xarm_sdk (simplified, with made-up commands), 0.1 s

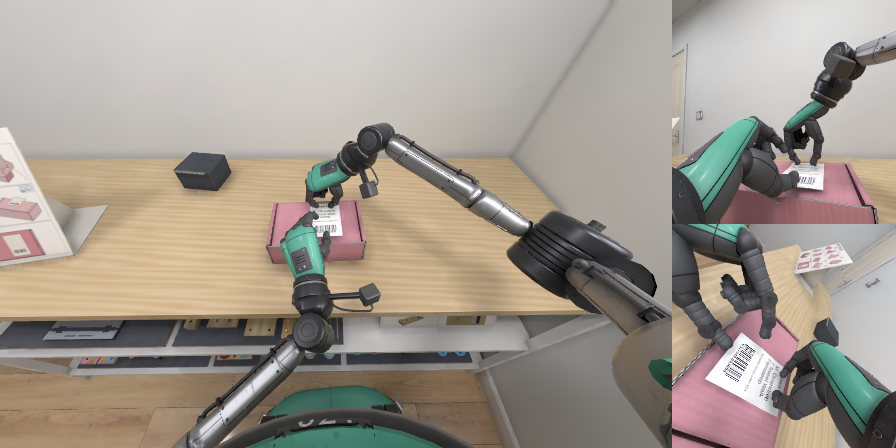R 542 -10 90, 22 -1 -98, 7 100 1, 10, tips 16 29 123, 16 66 124, 6 43 72, -10 40 64, -21 39 58. L 445 2 117, 87 -24 -44, -50 -44 -75, 19, tips 17 -22 124, 15 -68 125, 6 -43 74, -10 -41 66, -22 -39 59. Base. Head -4 43. Camera 117 -6 485, 67 -6 -74, -8 -100 1
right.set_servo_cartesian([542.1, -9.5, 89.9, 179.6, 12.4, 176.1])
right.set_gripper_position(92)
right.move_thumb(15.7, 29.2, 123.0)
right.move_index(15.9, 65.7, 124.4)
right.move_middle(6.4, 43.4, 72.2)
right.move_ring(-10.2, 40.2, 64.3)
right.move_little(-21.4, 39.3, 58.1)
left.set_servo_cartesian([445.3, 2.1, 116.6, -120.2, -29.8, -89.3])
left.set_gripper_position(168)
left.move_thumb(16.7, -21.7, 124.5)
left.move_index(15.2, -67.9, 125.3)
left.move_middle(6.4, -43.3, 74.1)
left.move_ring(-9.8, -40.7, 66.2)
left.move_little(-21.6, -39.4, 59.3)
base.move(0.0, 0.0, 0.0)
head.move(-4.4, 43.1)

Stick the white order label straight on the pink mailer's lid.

right.set_servo_cartesian([543.0, -11.7, 83.5, 180.0, 12.1, 176.0])
right.set_gripper_position(0)
right.move_thumb(15.7, 35.2, 121.0)
right.move_index(15.9, 58.7, 122.4)
right.move_middle(6.4, 43.4, 69.2)
right.move_ring(-10.2, 40.2, 61.3)
right.move_little(-20.2, 39.3, 56.2)
left.set_servo_cartesian([445.4, 1.7, 115.9, -120.3, -29.8, -89.3])
left.set_gripper_position(136)
left.move_thumb(14.9, -25.4, 124.3)
left.move_index(14.7, -67.9, 125.8)
left.move_middle(6.4, -43.4, 74.3)
left.move_ring(-9.8, -40.8, 66.4)
left.move_little(-21.4, -39.3, 58.6)
base.move(0.1, 0.1, 0.0)
head.move(-4.3, 43.1)
